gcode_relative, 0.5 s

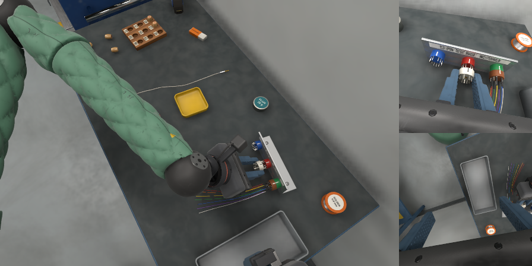R 539 63 262, 0 0 -100, 0 100 0, 110. L 683 279 30, 79 -8 -61, -9 -100 1, 24. Camera 484 158 622, 17 40 -90, 91 -41 -1

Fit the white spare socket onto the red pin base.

T1 G91 G1 X-0.1 Y0.0 Z0.0
T2 G91 G1 X6.0 Y-1.0 Z0.1 A0.0 B0.0 C0.0 S0.0
